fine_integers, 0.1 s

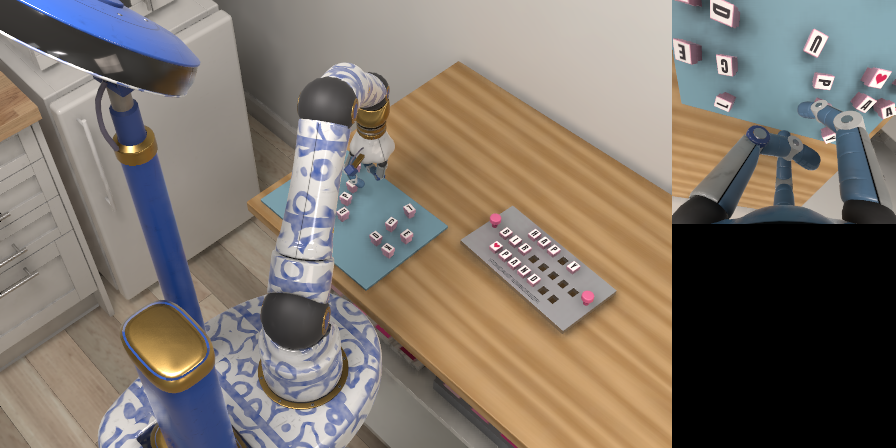R 484 272 69, 0 -2 -100, 20 98 -2, 38, tips 0 29 102, 23 13 147, -23 13 147. Base. Camera -415 -717 1513, 40 50 -76, 75 -66 -5
48388,27193,6916,3111,31250,-301,3833,0,2864,10221,2274,1329,14672,-2292,1336,14672,0,0,0

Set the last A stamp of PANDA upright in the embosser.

46100,32678,6787,3522,31230,-170,3855,0,2819,10155,2255,1328,14685,-2292,1327,14665,9,-2,0
